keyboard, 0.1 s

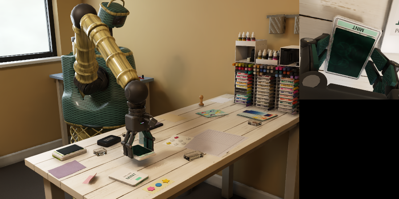R -58 492 1178, -1 100 0, -79 0 -62, 83. Base. Camera 542, -1 24 97, 100 3 0

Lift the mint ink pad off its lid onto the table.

> d2 f8 w8 e1 x10
